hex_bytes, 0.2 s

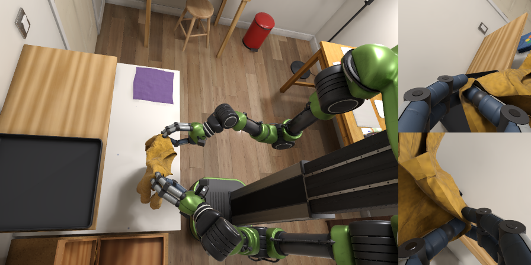R 79 787 333, -99 1 -17, -10 -82 56, 0, tips 0 -7 145, 12 4 147, -12 4 147. L 54 673 147, -81 15 57, 42 81 40, 0, tips 0 5 146, 12 -5 147, -12 -6 147. Base. Camera 2041, 23 89 40, 97 -25 0

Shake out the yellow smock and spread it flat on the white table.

8408698108718496BAFF580080080080080080080080080075D8357A083A774936FFF800800800800800800800800800800800800
